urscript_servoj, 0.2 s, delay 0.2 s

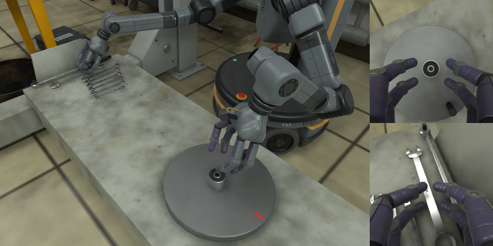R joints 56 -9 -25 37 21 -51 81, 946 13 32, 58 32 -75, 49 -87 1, 9, tips 22 -16 173, 22 12 172, -22 24 175, -22 -21 175. L joints -31 25 65 132 55 -103 83, 315 670 148, 40 11 -91, 26 -96 0, 55, tips 22 37 176, 22 -37 176, -22 -37 176, -22 37 176. Torso joints 83. Camera 397 1176 726, 3 -74 -67, -100 -4 0
servoj([0.9769, -0.1627, -0.4419, 0.6444, 0.3695, -0.8858, 1.4218]) # right
rq_move(240) # right
set_thumb([0.022, -0.016, 0.173]) # right
set_index([0.022, 0.012, 0.172]) # right
set_middle([-0.022, 0.024, 0.175]) # right
set_ring([-0.022, -0.021, 0.175]) # right
servoj([-0.5398, 0.4403, 1.1365, 2.2983, 0.9590, -1.7894, 1.4428]) # left
rq_move(163) # left
set_thumb([0.022, 0.037, 0.176]) # left
set_index([0.022, -0.037, 0.176]) # left
set_middle([-0.022, -0.037, 0.176]) # left
set_ring([-0.022, 0.037, 0.176]) # left
set_torso([0.083])

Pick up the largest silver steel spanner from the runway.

servoj([0.9770, -0.1628, -0.4419, 0.6368, 0.3726, -0.8827, 1.4186]) # right
rq_move(238) # right
set_thumb([0.022, -0.018, 0.173]) # right
set_index([0.022, 0.016, 0.173]) # right
set_middle([-0.022, 0.015, 0.172]) # right
set_ring([-0.022, -0.014, 0.172]) # right
servoj([-0.5399, 0.4414, 1.1357, 2.2979, 0.9587, -1.7898, 1.4437]) # left
set_index([0.022, -0.037, 0.175]) # left
set_middle([-0.022, -0.038, 0.176]) # left
